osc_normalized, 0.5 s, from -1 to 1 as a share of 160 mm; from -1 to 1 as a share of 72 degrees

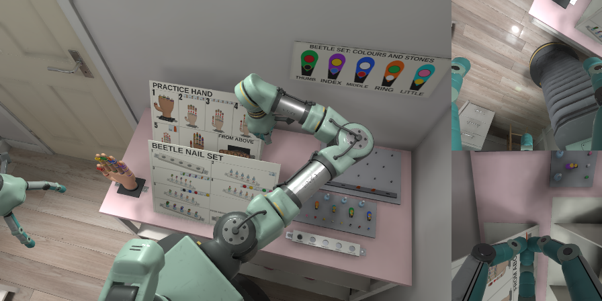R 249 -533 225, -10 -14 -99, -5 99 -13, 0, tips 0 -7 146, 7 4 146, -5 3 146. L 441 99 398, 0 0 -100, 0 -100 0, 142, tips 0 82 147, 71 -41 147, -71 -41 147. Base. Camera -131 -108 1149, 41 -28 -87, -68 -73 -8

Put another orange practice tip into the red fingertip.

[0.166, 0.217, 0.150, -0.001, -0.002, -0.001, 1.00, 0.000, 0.005, 0.000, 0.001, -0.001, -0.005, 0.009, -0.004, -0.007, -0.001, 0.000, 0.001, 0.000, 0.000, 0.000, -1.00, 0.000, 0.000, 0.000, 0.000, 0.000, 0.000, 0.000, 0.000, 0.000, 0.000, 0.000, 0.000]
